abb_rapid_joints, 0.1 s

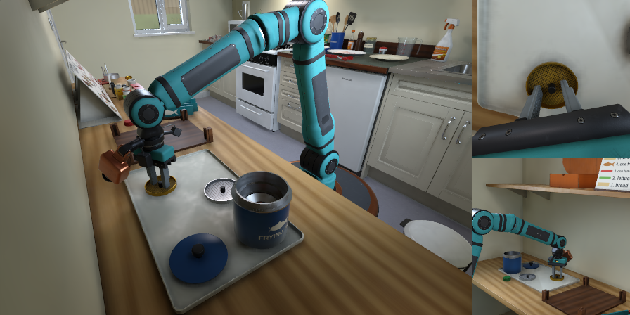R joints 27 14 99 0 66 -32, 698 -327 21, 0 0 -100, -9 100 0, 36. Camera 1075 169 440, -74 -45 -51, -51 86 -2
MoveAbsJ [27.1,14.4,99.1,0.0,66.2,-32.4], vmax, fine, tool0;
g_MoveTo 35.7;

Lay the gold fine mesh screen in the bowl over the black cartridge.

MoveAbsJ [27.2,14.4,99.0,0.0,66.3,-31.9], vmax, fine, tool0;
g_MoveTo 0.0;
